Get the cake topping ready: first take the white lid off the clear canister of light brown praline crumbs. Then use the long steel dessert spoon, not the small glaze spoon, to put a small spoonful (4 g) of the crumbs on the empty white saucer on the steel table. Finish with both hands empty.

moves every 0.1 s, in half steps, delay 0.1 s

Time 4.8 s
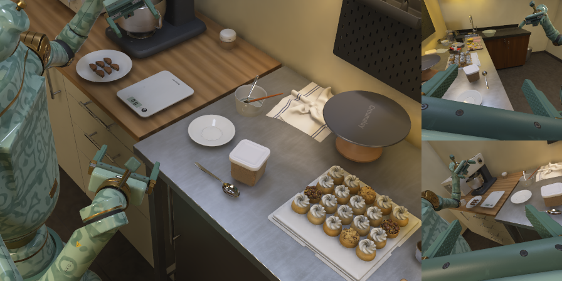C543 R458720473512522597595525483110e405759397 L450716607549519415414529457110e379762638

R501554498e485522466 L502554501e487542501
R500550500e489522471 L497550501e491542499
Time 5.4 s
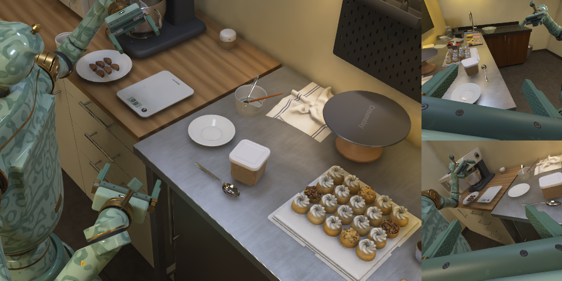C543 R458732473512522597595525483110e403764389 L450729607549519415414529457110e377772638

hold
hold
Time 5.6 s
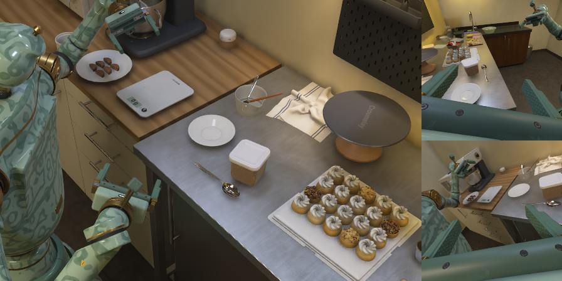C543 R458731473512522597595525483110e403764388 L450728607549519415414529457110e377773638

hold
L500500500
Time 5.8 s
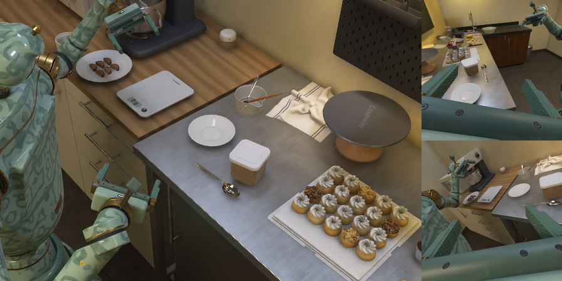C543 R458732473512521597595525483110e403764388 L449728607549518415414529457110e377773638

Le511508495
Le521516490
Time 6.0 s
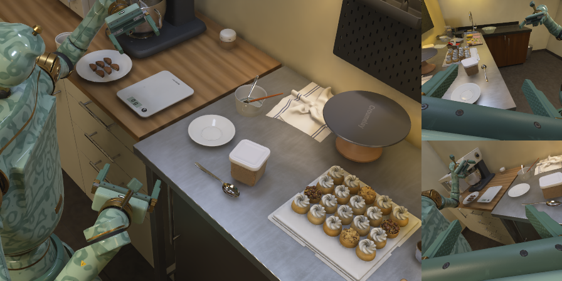C543 R458732473512521597595525483110e403764388 L449728607549518415414529457110e378773638

L501500498e527518489
R507504504 L510504492501498503500e519512493
